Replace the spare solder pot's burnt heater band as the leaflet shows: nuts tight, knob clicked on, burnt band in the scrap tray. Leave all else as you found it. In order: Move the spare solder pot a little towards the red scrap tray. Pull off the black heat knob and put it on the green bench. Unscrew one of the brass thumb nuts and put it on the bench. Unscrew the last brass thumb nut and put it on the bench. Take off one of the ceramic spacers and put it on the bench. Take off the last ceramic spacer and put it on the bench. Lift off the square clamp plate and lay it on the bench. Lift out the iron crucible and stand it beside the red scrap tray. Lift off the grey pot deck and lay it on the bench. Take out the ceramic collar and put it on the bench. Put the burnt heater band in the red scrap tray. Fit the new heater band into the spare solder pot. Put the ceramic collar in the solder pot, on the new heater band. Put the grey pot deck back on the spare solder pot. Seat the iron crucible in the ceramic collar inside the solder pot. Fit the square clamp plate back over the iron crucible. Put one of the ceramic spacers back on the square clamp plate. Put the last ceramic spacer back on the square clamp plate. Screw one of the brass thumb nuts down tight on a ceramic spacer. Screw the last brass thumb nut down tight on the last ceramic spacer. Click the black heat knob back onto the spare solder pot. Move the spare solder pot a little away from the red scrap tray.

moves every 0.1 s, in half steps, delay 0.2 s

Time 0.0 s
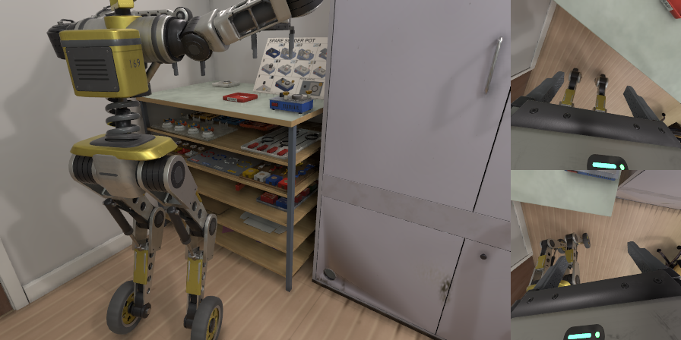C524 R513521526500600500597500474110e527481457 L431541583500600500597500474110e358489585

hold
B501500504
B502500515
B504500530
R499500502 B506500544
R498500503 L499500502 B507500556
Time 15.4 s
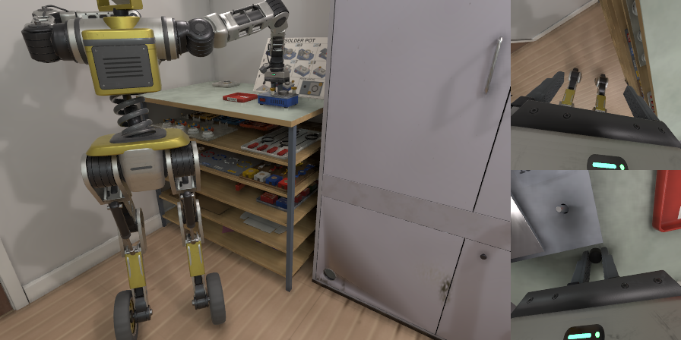C524 R523576623500600500420500560021e516486559 L378541593500600500597500526110e315489558

hold
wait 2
R497476500
R499450502
R500434500
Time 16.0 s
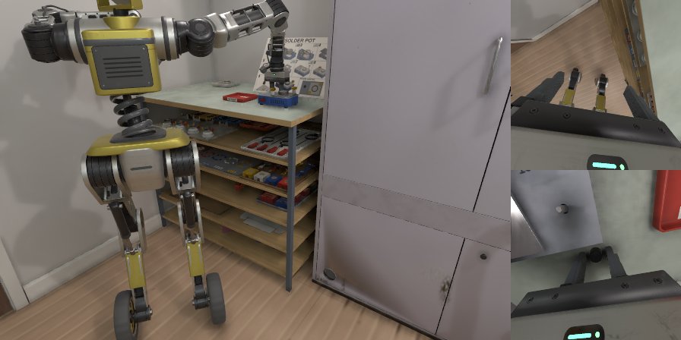C524 R523576623500600500420500560036e516486559 L378541593500600500597500526110e315489558

R501434498
R500432500
R500434497499506502500
R511446480499536502500
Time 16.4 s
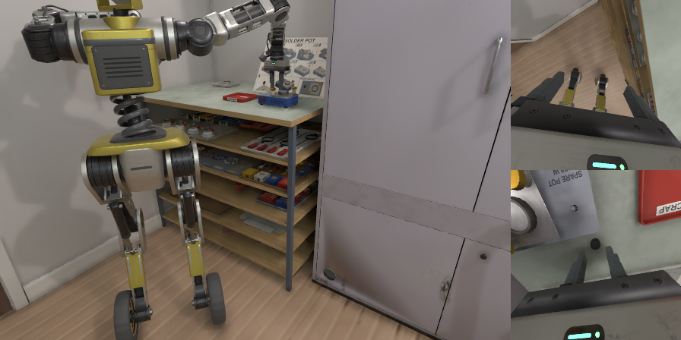C524 R523562623500600501420500560036e517481556 L378541593500600500597500526110e315489558

R523462462498568499500
R531478448498588499500
R533490442498594499500
R536498439499596502500
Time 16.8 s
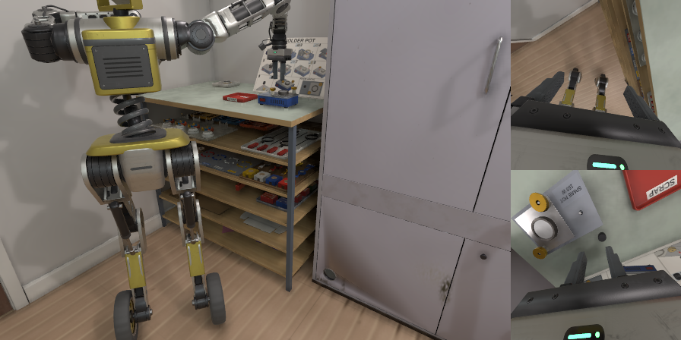C524 R526551617500600500444500583036e517475550 L378541593500600500597500526110e315489558

R536500439499596502500
R536502439498596499500
R535506441498596499500
R531516448497596500500
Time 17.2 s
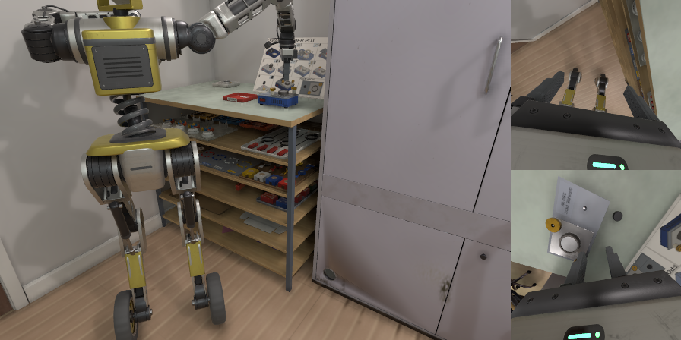C524 R533551604500600501511499599036e516467541 L378541593500600500597500526110e315489558

R527520457499590502500
R516516474500558500500
hold
R500500500498502499500
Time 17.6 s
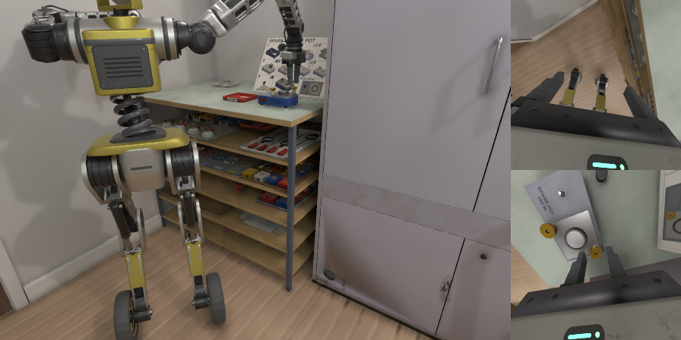C524 R540554594500600501570500571036e513462538 L378541593500600500597500526110e315489558

hold
hold
R500510500
R502522501
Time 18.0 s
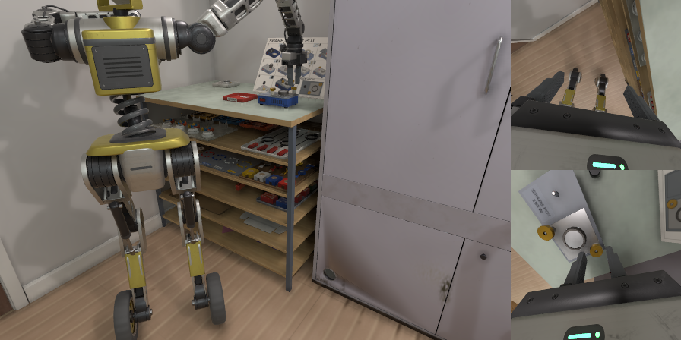C524 R540554594500600500573500569036e513461539 L378541593500600500597500526110e315489558

R500526503
R500522503
R500512500
hold
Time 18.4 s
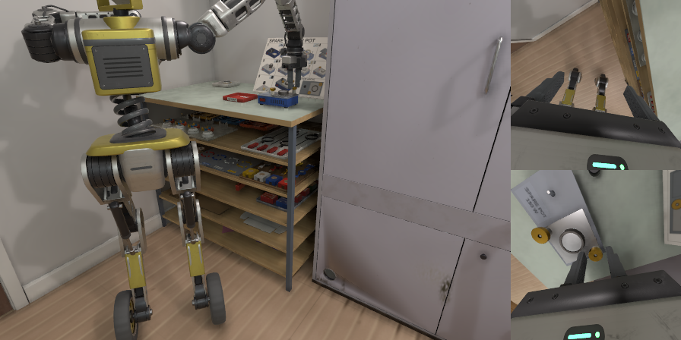C524 R540558594500600500573500569036e514463540 L378541593500600500597500526110e315489558

hold
hold
R500500500500500500464
hold
hold
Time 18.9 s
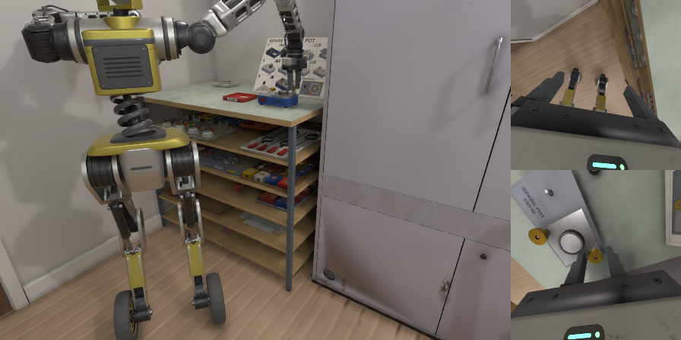C524 R540559594500600500573500569036e514463540 L378541593500600500597500526110e315489558

hold
R502500501500472500500
R502500501500426500500
R502500501502392501500
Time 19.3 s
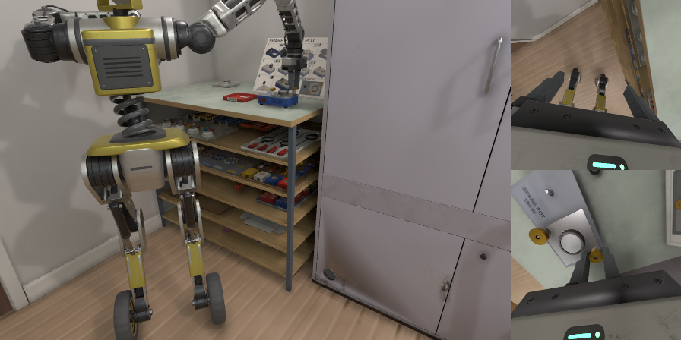C524 R540559594500600500571500570024e514463540 L378541593500600500597500526110e315489558

R502500501502380501500
R500500503502378501500
R502500504503376500500
R502500504503376500500
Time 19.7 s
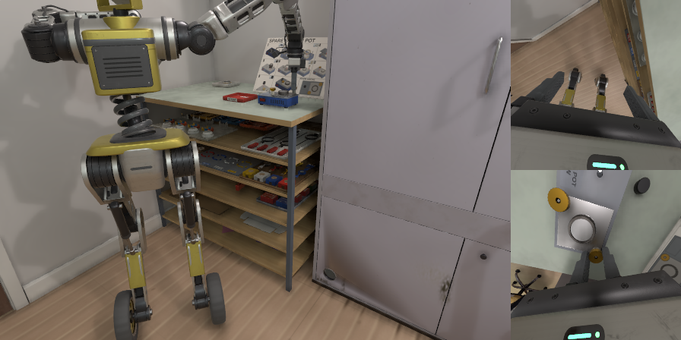C524 R540559594500600500503500600024e518467536 L378541592500600500597500526110e315489558

R502500504503378500500
R502500504503378500500
R502500504502376501500
R501498506502376501500
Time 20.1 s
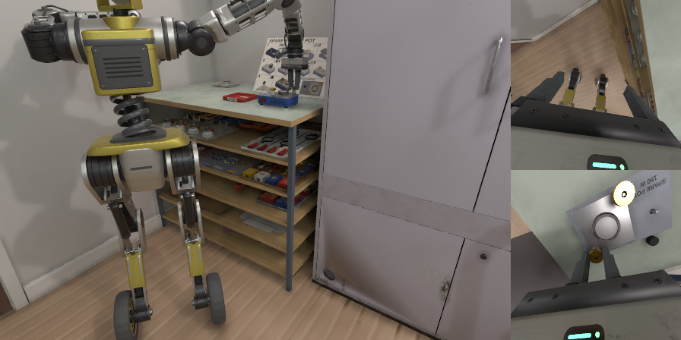C524 R540559593500600499425501566024e521472532 L378541592500600500597500526110e315489558

R499498504503378502500
R498498503502378501500
R498498503502378501500
R498498503502378501500
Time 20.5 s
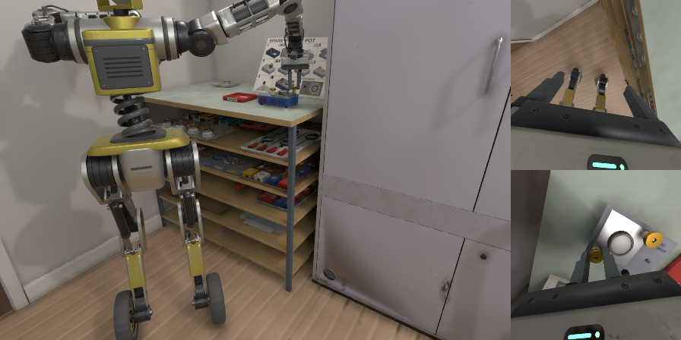C524 R540559594500600499401500483024e523476530 L379541593500600500597500526110e315489558

R498498503502378501500
R498498503502378501500
R498498503500378503500
R496498502500376503500
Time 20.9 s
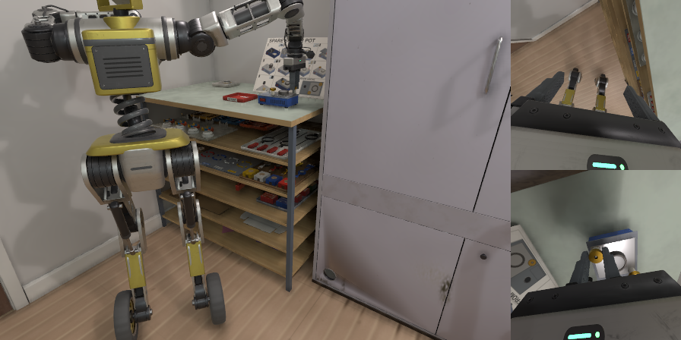C524 R540559594501600499441500419024e525479528 L379541593500600500597500526110e315489558

R496498502500376503500
R496498502502378501500
R496498502502378501500
R497498500502404501500
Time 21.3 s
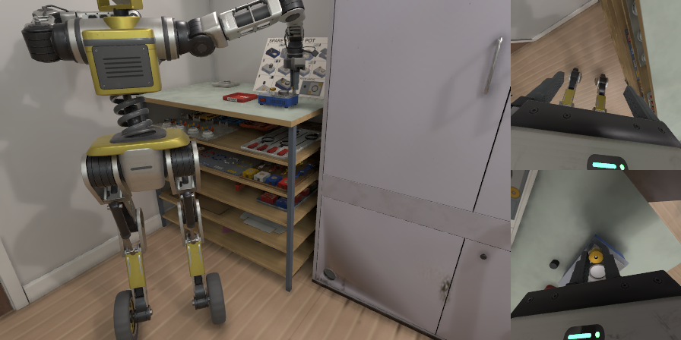C524 R540559594500600500537499407024e526482527 L379541593500600500597500526110e315489558

R497498500500452503500
hold
hold
R497498500500500500512
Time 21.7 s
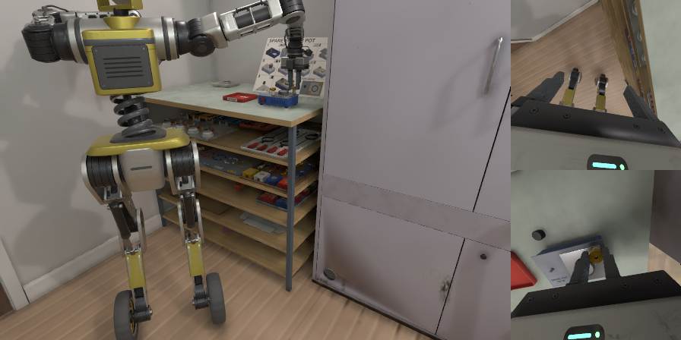C524 R540559594500600500580500439024e526484526 L378541593500600500597500526110e315489558

hold
hold
hold
R500500500502508501500
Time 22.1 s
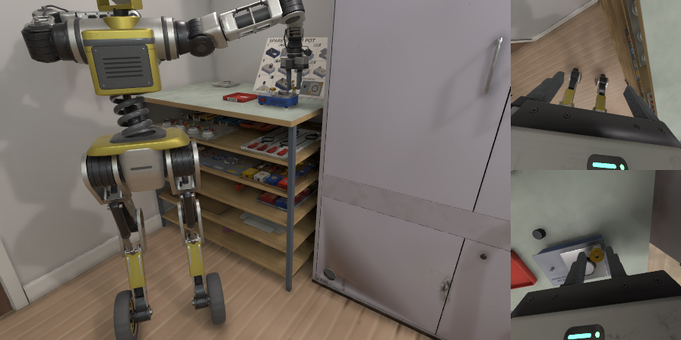C524 R540559594500600500580500440036e526484526 L378541593500600500597500526110e315489558

R500500500500546500500e501504498
R500500500500588500500
R500502500500612500500
R501500498500616500500
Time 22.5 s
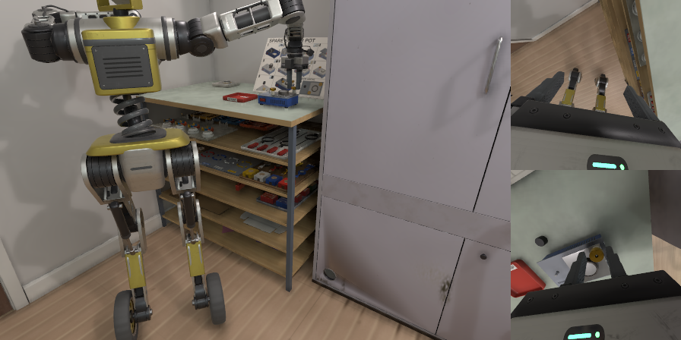C524 R540559594500600500571500429036e526484526 L378541593500600500597500526110e315489558

R500500500499616502500
R500500500499616502500
R500500500500616500500
R500500500498616499500
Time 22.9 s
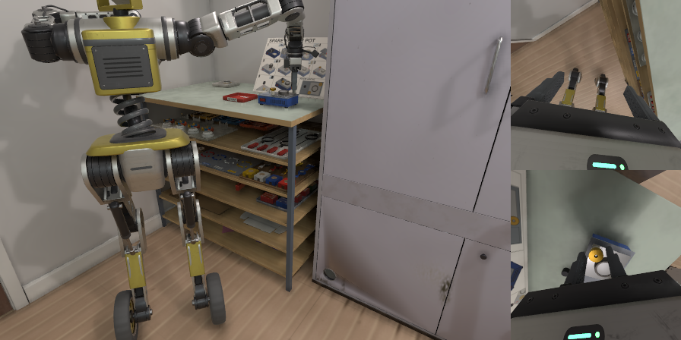C524 R540559594500600500496500400036e525482527 L378541593500600500597500526110e315489558

R500500500498614499500
R500500500500614500500
R500500500500616500500
R500500500500616500500e495490506
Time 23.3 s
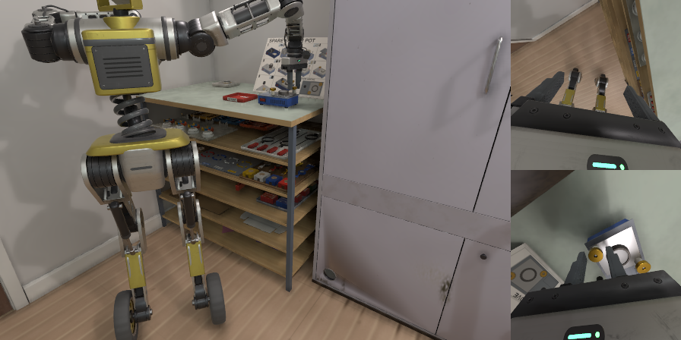C524 R540559594500600500416500445036e524479529 L378541593500600500597500526110e315489558

R500500500500616500500
R500500500500616500500
R500500500498616499500
R500500500498616499500
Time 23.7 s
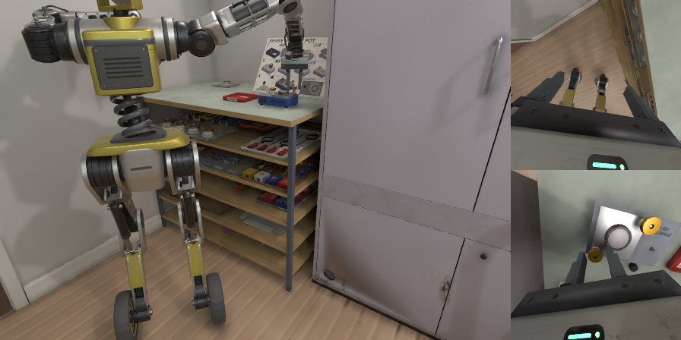C524 R540559594500600500404500527036e523476530 L378541593500600500597500526110e315489558

R500500500500614500500
R498500499500614500500
R500500500500616500500
R500500500500616500500
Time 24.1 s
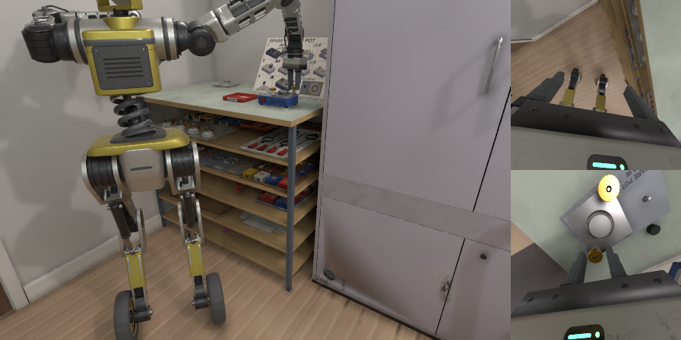C524 R540559594500600500447500585036e520471533 L378541593500600500597500526110e315489558

R500500500500616500500
R500500500499616502500
R500500500499616502500
R500500500500614500500e481480523
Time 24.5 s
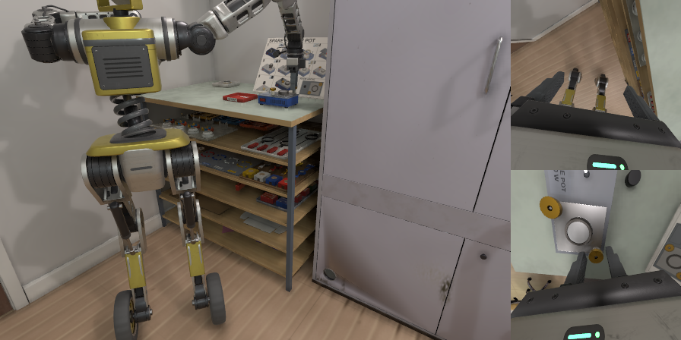C524 R540559594500600500539500592036e517466537 L378541593500600500597500526110e315489558

R500500500498614499500
R501500498498608499500
R500500500500568500500
R500498500500526500500
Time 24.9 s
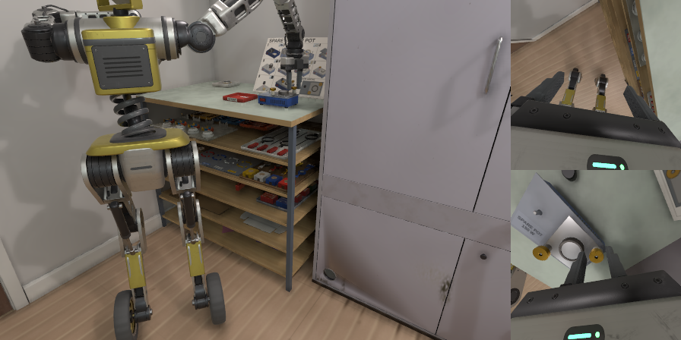C524 R540559594500600500594500533036e512462543 L378541592500600500597500526110e315489558

R500500500
hold
R500500500500498500464
hold
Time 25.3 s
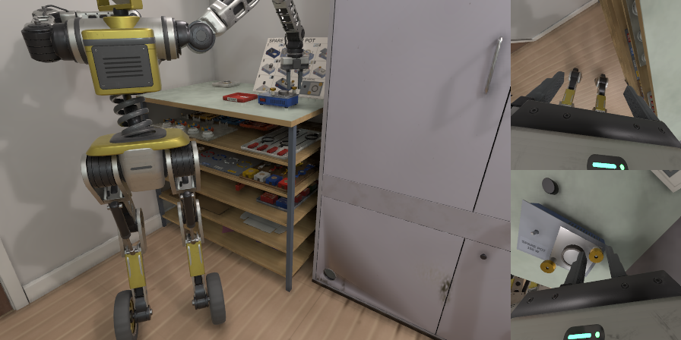C524 R540559594500600500599500512036e510460545 L378541593500600500597500526110e315489558

hold
hold
R498500499502492501500
R498500499502450501500
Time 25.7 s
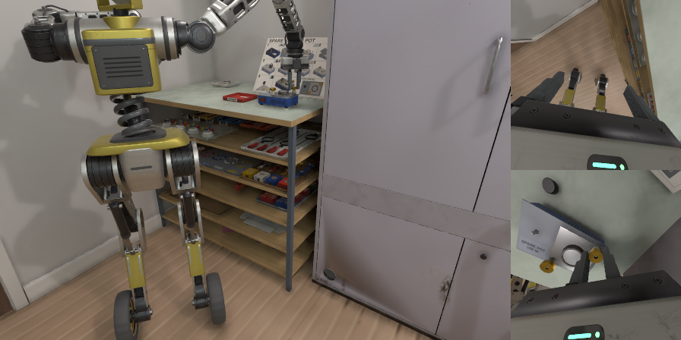C524 R540559594500600500599500513024e510460545 L378541593500600500597500526110e315489558

R498500499499406502500
R498500499500384500500
R498500499500380500500
R500500500500380500500
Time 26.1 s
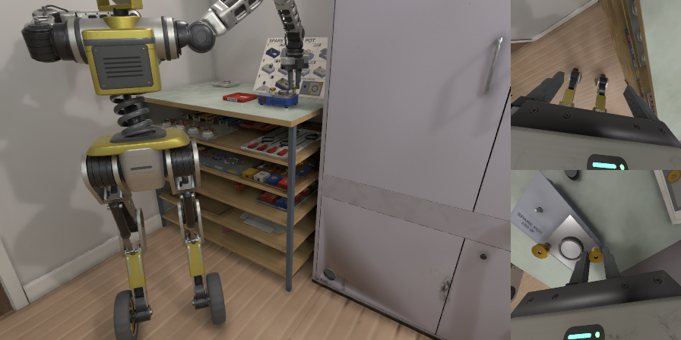C524 R540559594500600500583500555024e512462542 L378541593500600500597500526110e315489558

R500500500502380501500
R500500500502378501500
R500500500500378500500
R500500500500380500500
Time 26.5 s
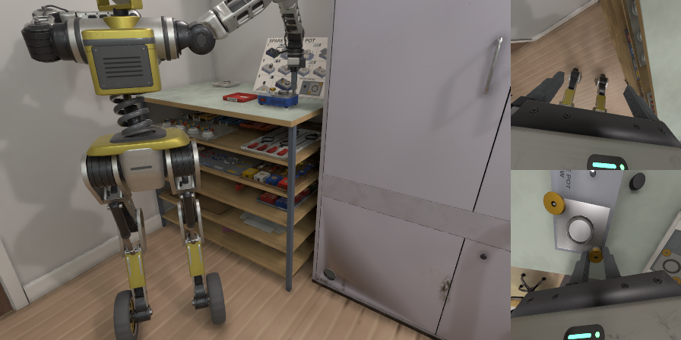C524 R540559594500600500510500599024e517467536 L378541593500600500597500526110e315489558

R499500502502380501500
R499500502502378501500
R499500502502378501500
R499500502502380501500
